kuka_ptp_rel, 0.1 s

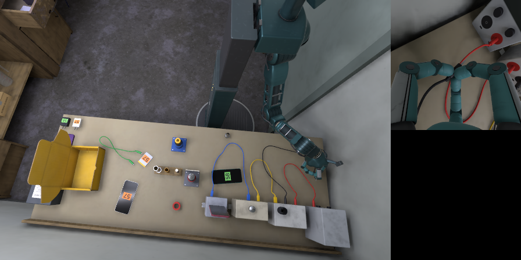R joints 67 24 104 43 -89 83, 369 -479 65, 31 -62 -72, -88 -47 2, 5, tips 0 -13 137, 5 3 133, -12 7 137. Torso joints 579. Base. Camera -251 -593 1072, -1 30 -95, 100 7 1

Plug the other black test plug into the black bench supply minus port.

PTP_REL {A1 0.08, A2 0.32, A3 -2.74, A4 0.99, A5 4.25, A6 -1.14}
GRIP(0.0)
